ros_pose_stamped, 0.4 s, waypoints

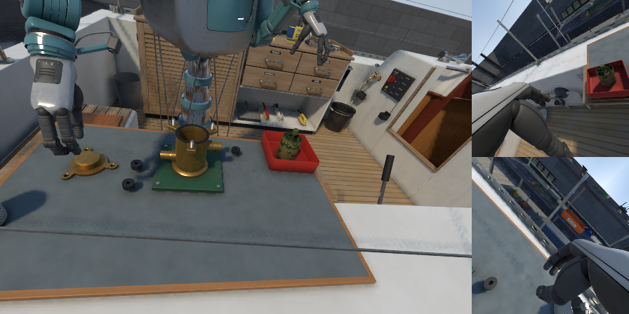R 315 -575 178, 0 1 -100, 80 -60 0, 31, tips 15 24 124, 24 70 125, 6 70 125. L 369 179 285, 0 0 -100, -100 0 0, 96, tips 15 12 123, 21 -106 124, 4 -106 125. Base. Camera 720 -654 464, -43 65 -63, 73 66 19
right_pose: {position: {x: 0.3153, y: -0.5754, z: 0.1784}, orientation: {x: -0.893, y: -0.450, z: -0.002, w: 0.002}}
right_gripper: {position: 0.0308}
right_thumb: {thumb_x: 0.0148, thumb_y: 0.0240, thumb_z: 0.1242}
right_index: {index_x: 0.0240, index_y: 0.0700, index_z: 0.1254}
right_middle: {middle_x: 0.0062, middle_y: 0.0698, middle_z: 0.1251}
left_pose: {position: {x: 0.3686, y: 0.1790, z: 0.2847}, orientation: {x: 0.707, y: -0.707, z: 0.000, w: 0.000}}
left_gripper: {position: 0.0960}
left_thumb: {thumb_x: 0.0151, thumb_y: 0.0120, thumb_z: 0.1231}
left_index: {index_x: 0.0212, index_y: -0.1057, index_z: 0.1242}
left_middle: {middle_x: 0.0041, middle_y: -0.1062, middle_z: 0.1253}
base: {forward: 0.0000, left: 0.0000, turn_left: 0.000}

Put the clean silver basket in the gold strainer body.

right_pose: {position: {x: 0.2739, y: -0.6821, z: 0.1692}, orientation: {x: -0.927, y: -0.374, z: 0.004, w: 0.000}}
right_gripper: {position: 0.0305}
right_thumb: {thumb_x: 0.0150, thumb_y: 0.0233, thumb_z: 0.1242}
right_index: {index_x: 0.0239, index_y: 0.0693, index_z: 0.1254}
right_middle: {middle_x: 0.0062, middle_y: 0.0701, middle_z: 0.1251}
base: {forward: -0.0001, left: 0.0000, turn_left: 0.000}
